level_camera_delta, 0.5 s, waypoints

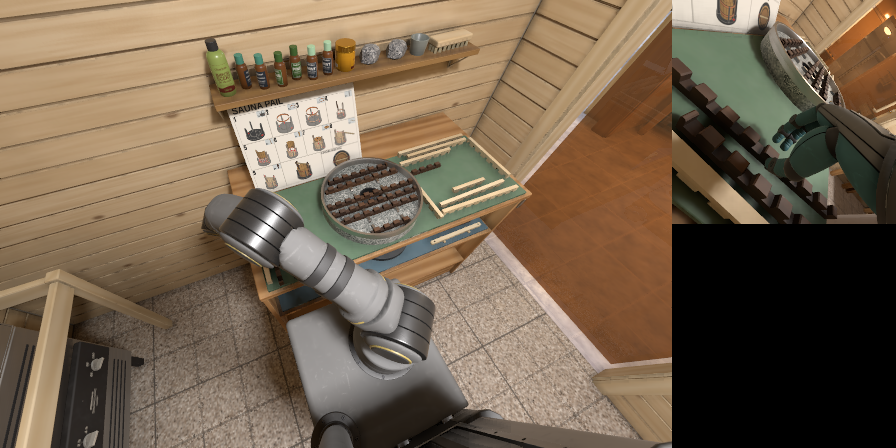R -174 676 404, 7 100 3, 90 -8 43, 19, tips 13 23 104, 21 55 106, 5 55 105. Base. Head -22 56. Camera 721, 0 83 56, 100 0 0

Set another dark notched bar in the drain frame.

R500510501500499501499t500500500m500500500 B500500500
